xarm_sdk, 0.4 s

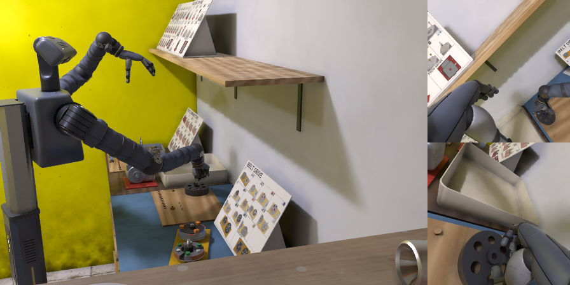R 686 -49 851, 0 0 -100, 71 71 0, 24, tips 16 20 106, 16 74 107, 6 44 74, -10 40 66, -21 39 59. L 470 71 1373, 25 -6 -97, -85 46 -24, 96, tips 15 12 123, 21 -106 124, 4 -106 125, -13 -107 122, -28 -104 102. Camera -460 -1789 1609, 56 79 -26, 81 -58 -1
right.set_servo_cartesian([685.5, -48.8, 851.3, 180.0, 0.1, 134.8])
right.set_gripper_position(214)
right.move_thumb(16.1, 19.8, 106.0)
right.move_index(16.5, 74.3, 107.2)
right.move_middle(6.3, 43.7, 74.5)
right.move_ring(-10.3, 40.1, 66.1)
right.move_little(-21.3, 39.1, 59.3)
left.set_servo_cartesian([469.7, 70.9, 1372.9, -165.8, 3.8, -117.4])
left.set_gripper_position(850)
left.move_thumb(15.1, 12.0, 123.1)
left.move_index(21.1, -105.7, 124.2)
left.move_middle(4.0, -106.3, 125.3)
left.move_ring(-12.5, -106.8, 121.6)
left.move_little(-28.2, -104.4, 102.2)

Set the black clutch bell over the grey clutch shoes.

right.set_servo_cartesian([683.4, -46.9, 831.7, 179.9, 0.1, 134.5])
right.move_thumb(16.0, 19.6, 106.0)
right.move_middle(6.3, 43.7, 74.6)
right.move_ring(-10.4, 40.1, 66.3)
right.move_little(-21.4, 39.8, 58.8)
left.set_servo_cartesian([469.7, 71.0, 1372.9, -165.8, 3.8, -117.4])
